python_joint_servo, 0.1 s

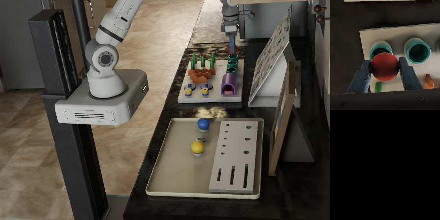R joints -38 35 93 0 52 32, 517 350 101, 0 -1 -100, 10 -99 1, 42. Torso joints 563. Base. Camera 871 -1664 939, -29 83 -48, 96 27 -11
arm.servo_j([-0.656, 0.617, 1.620, -0.008, 0.910, 0.556])
arm.gripper.move(0.042)
torso.move(0.563)
base.move(0.000, 0.000, 0.000)

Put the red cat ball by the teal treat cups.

arm.servo_j([-0.665, 0.643, 1.613, -0.004, 0.887, 0.562])
arm.gripper.move(0.032)
